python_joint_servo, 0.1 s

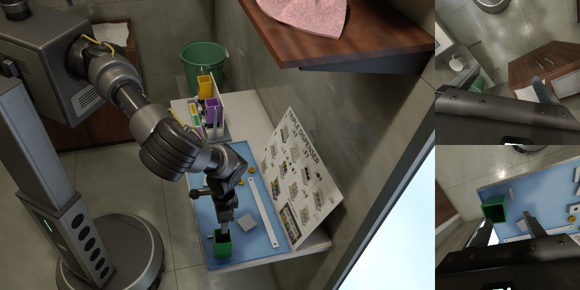R joints 79 123 -127 111 -44 -9 124, 41 -633 985, 0 0 -100, 79 62 0, 66. L joints 125 37 -126 98 -73 25 147, 540 330 1261, 0 0 -100, 0 100 0, 110. Torso joints 936. Camera -493 -888 1941, 62 32 -72, 47 -88 1
right.servo_j([1.377, 2.150, -2.212, 1.940, -0.772, -0.161, 2.160])
right.gripper.move(0.066)
left.servo_j([2.179, 0.638, -2.199, 1.712, -1.268, 0.440, 2.559])
left.gripper.move(0.110)
torso.move(0.936)

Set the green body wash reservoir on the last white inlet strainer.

right.servo_j([1.399, 2.175, -2.260, 1.846, -0.739, -0.107, 2.141])
left.servo_j([2.182, 0.634, -2.199, 1.706, -1.271, 0.445, 2.556])
torso.move(0.934)
